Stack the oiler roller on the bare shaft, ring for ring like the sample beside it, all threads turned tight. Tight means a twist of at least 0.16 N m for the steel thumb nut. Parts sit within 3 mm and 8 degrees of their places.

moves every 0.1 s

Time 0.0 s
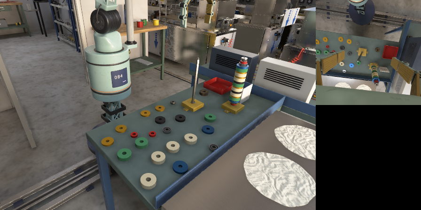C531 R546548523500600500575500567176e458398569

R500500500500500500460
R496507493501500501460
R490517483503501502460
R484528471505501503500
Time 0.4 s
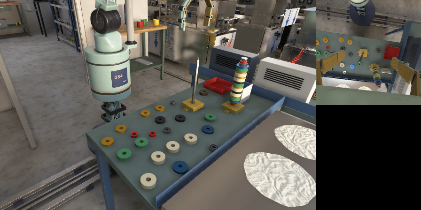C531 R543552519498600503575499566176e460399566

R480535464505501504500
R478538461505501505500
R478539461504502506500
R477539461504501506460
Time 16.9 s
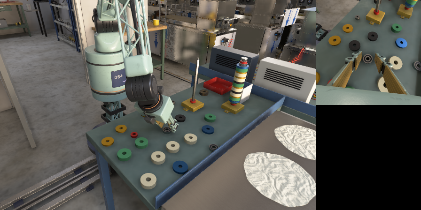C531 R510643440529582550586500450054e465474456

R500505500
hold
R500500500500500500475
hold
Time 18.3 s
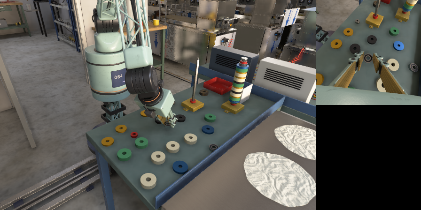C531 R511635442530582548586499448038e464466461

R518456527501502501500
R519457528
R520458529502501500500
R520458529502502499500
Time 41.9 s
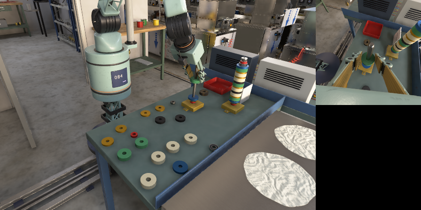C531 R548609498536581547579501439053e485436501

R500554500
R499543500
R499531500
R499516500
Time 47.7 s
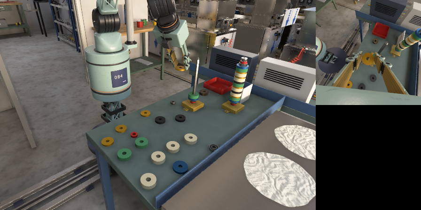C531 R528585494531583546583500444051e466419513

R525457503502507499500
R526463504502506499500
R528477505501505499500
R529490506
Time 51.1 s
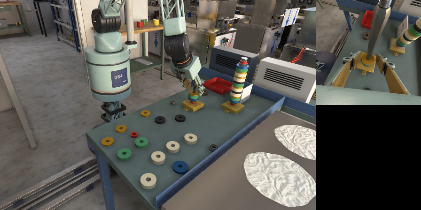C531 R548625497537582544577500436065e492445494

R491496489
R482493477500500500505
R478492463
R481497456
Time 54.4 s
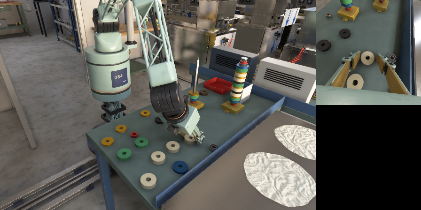C531 R536645424536582545579500438063e476484455

hold
hold
hold
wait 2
R500485503
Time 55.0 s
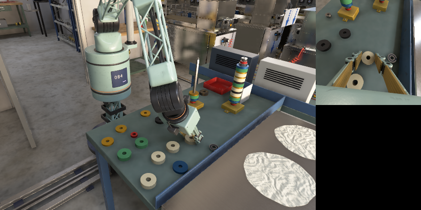C531 R536645424536582545579500438054e476484455

R501470507
R503458517
R505457528
R506457535
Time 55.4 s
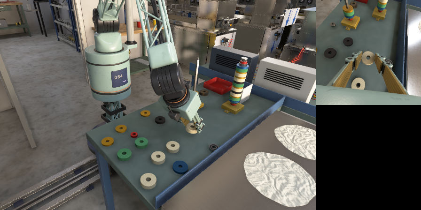C531 R537630430536582544578499437054e475470462

R506457537
R506458537
R507457538
R507457538
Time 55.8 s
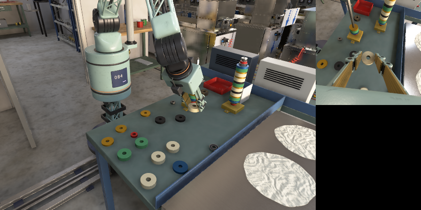C531 R539613445536583543578499437054e475452476

R507458538
R506459537
R506458537
R506458538
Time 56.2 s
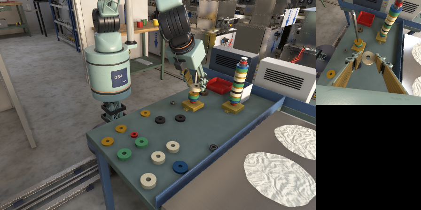C531 R542596460536583543578499437054e473437491

R507458538
R507458537
R507458537
R507462537
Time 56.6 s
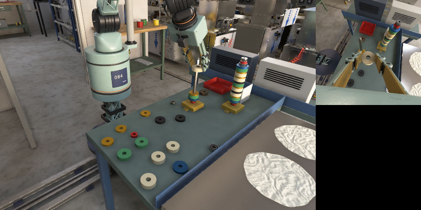C531 R544579476536583543578499437054e470424508

R507467537
R506479536
R506491534
R505502529
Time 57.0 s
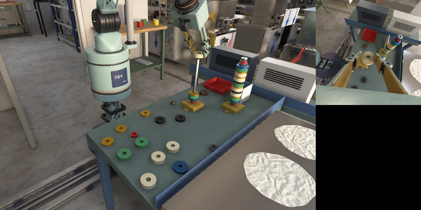C531 R547569490536582544578499438054e468416521

R504506523
R503505514
R501502506
hold
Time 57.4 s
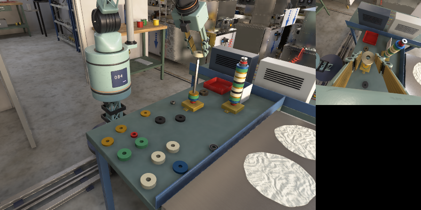C531 R548571497536582545578500438054e469415523

hold
hold
R500507500
R500513500
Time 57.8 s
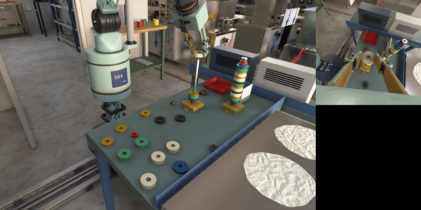C531 R548572497536582545579500438054e470416522

R500517500
R500517500
R500522499
R500530500
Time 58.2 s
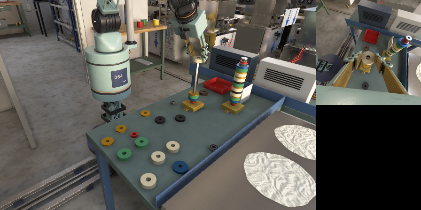C531 R548579497536582546579500438054e473419518

R500541500
R500549500
R500554500
R500555500
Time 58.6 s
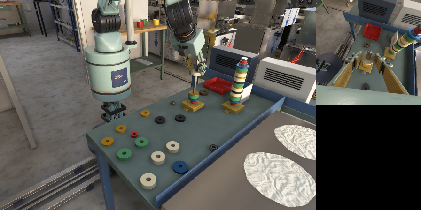C531 R548598497535581546579501439054e481429507

R500553500
R500550500
R500540500
R500529500
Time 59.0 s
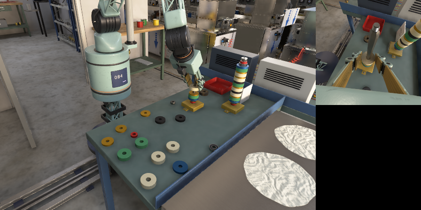C531 R548619497536581546579501438054e489442496

R499514500
R500506500499500500515
hold
hold
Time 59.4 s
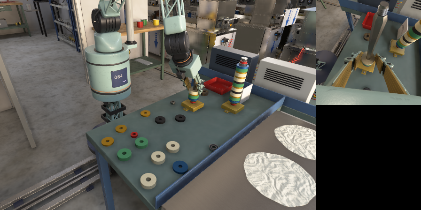C531 R548623497536582545579500438064e491444494

hold
hold
hold
R492496490
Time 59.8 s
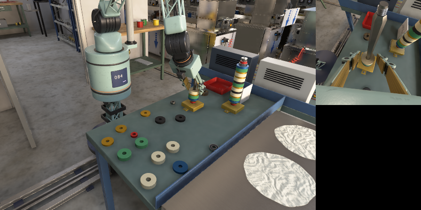C531 R548623497536582545579500438069e491444494

R483494478
R476496467500501500500
R474504463
R475515461500502501500
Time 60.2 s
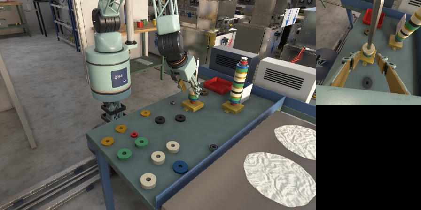C531 R540622486536582545578500438069e483445488

R478523460500503501500
R481528463500503500500
R482527466499503500500
R485522473
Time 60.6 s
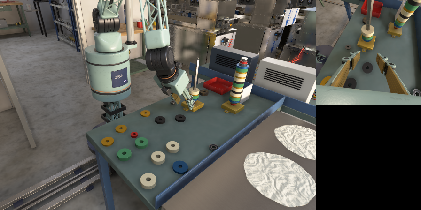C531 R531632470538581544576500435069e477455475

R490515481499502501500
R495508489
R498504496
hold
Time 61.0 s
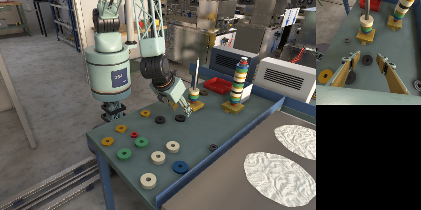C531 R528636465538581544575501434069e475459471

hold
hold
R500510501
R500519501
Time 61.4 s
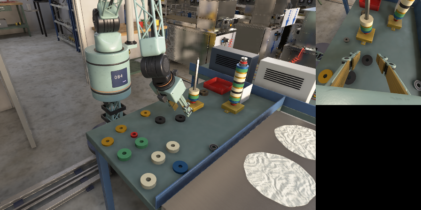C531 R528637465538582543575500433069e476460470

R500522500
R500517500
R500510500
R500505500
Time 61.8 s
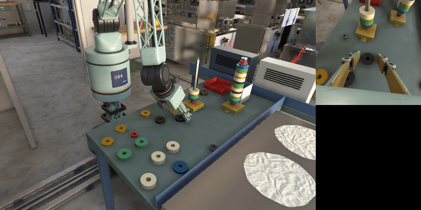C531 R528644465538582544575501434069e477465467

hold
R500500500499500500474
R500500500
hold
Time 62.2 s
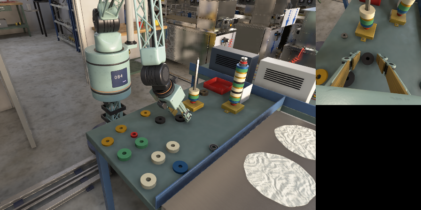C531 R528644465538582543575500434066e477465467

hold
hold
hold
hold
hold
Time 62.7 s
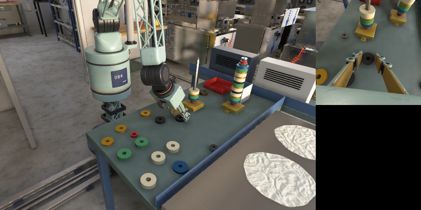C531 R528645465538582543575500434051e477465467

R501484501
R502468503
R504453508
R508449513
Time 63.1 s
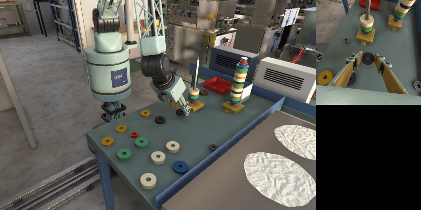C531 R529634466539582542574499433051e475456473

R510446516501498500500
R511445518
R512446518502498500500
R511446518
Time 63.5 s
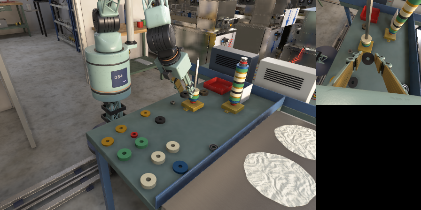C531 R533611473537583542575499434051e473439489

R511446517502498499500
R511446518502498499500
R511446517
R512447518
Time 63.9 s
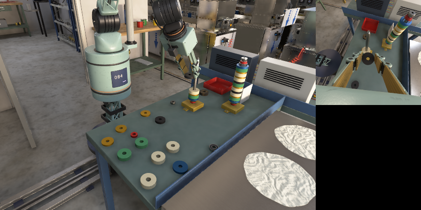C531 R538589480537583542576499435051e469425505

R512448518502498499500
R513453519
R515467522
R516484525
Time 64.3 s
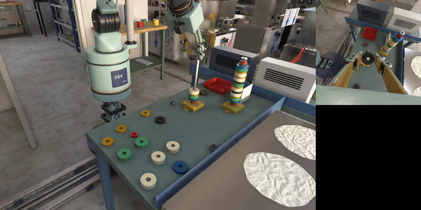C531 R543570488536583543577500436051e466416520

R515499524
R513505520
R508505513
R504503506
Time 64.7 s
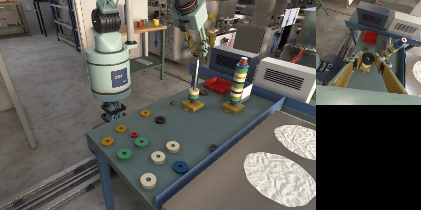C531 R548571497536582544577500437051e469415523

hold
hold
hold
hold
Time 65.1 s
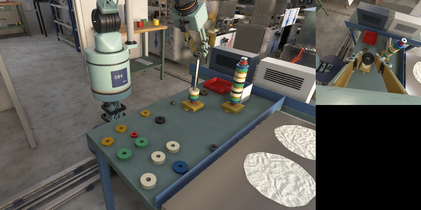C531 R548571497537582544577500437051e469415523

R500506500
R500511500
R500515501
R500516501
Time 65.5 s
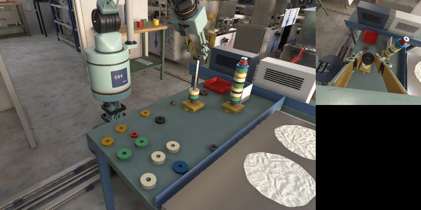C531 R548576497537582545577500437051e470417521

R500520501
R500526500
R500536500
R500544500
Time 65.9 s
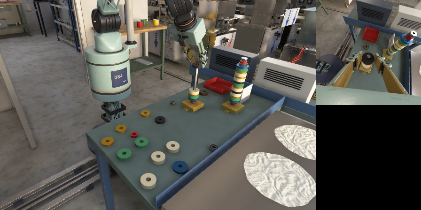C531 R548588497537582545577500437051e475421515

R500550500
R500551500499500501500
R500550500
R500546500
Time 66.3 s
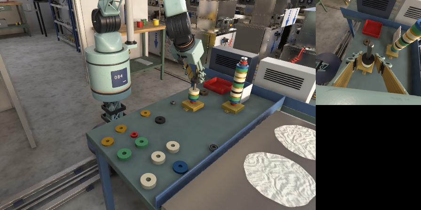C531 R548609497536582545578501437051e484433503

R499537500
R500526500
R500512500
R500505500499500500515
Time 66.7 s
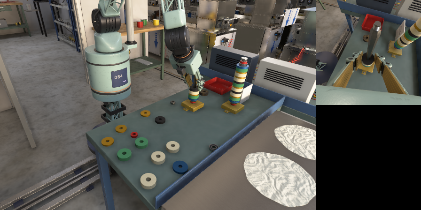C531 R548618497536582545577500437051e489441497

hold
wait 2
R500500500
hold
hold
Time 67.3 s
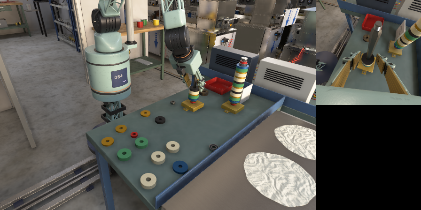C531 R548618497536582544578500437066e489441497

hold
R491496488
R481492475500500500505
R474493461
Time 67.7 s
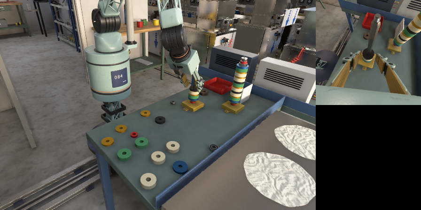C531 R543616491537582544577500437071e485440495

R475499454
R478508449
R480513447
R483516447
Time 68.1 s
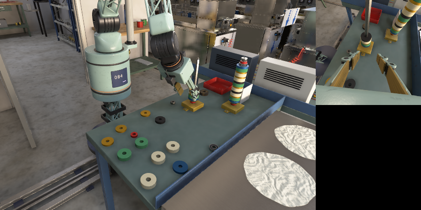C531 R534619470536581545578500437071e477446484

R483516447
R483516447
R483516447499500500500
R483516447
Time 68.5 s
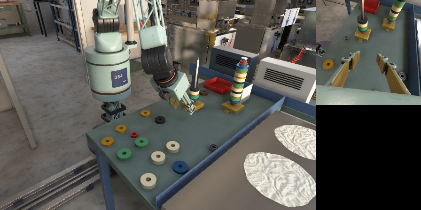C531 R527625448536581546578501438071e471457471

R483516446
R483516447498500500500
R484516447
R484516448
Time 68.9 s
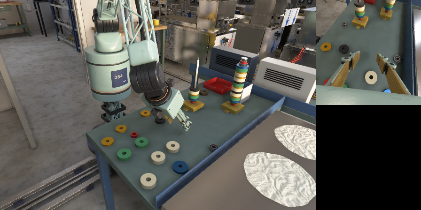C531 R520631427536581546579501438071e466469459

R485515451
R488512460
R491509471498500500500
R496506485
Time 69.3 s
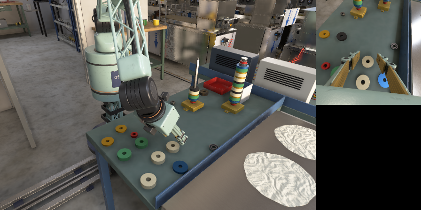C531 R515635412535581546579500439071e461481451

R499503494
hold
hold
R500500500
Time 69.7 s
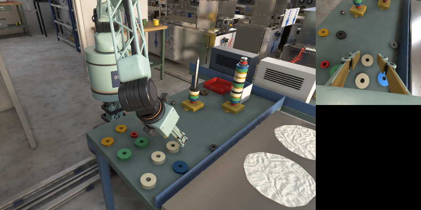C531 R515636411536582545579500438071e461481451

hold
hold
R500510500
R500519500
R500523500
